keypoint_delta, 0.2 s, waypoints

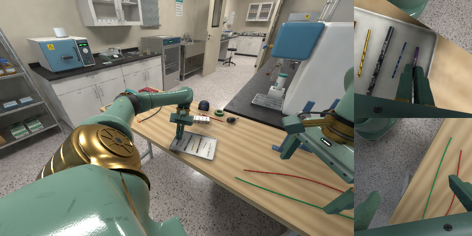R 278 274 168, 0 100 0, -5 0 100, 110. L 11 483 517, -14 89 -43, -95 0 31, 5. Camera 503, 0 57 82, 100 0 0

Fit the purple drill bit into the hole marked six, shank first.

L499497499496499502505499500
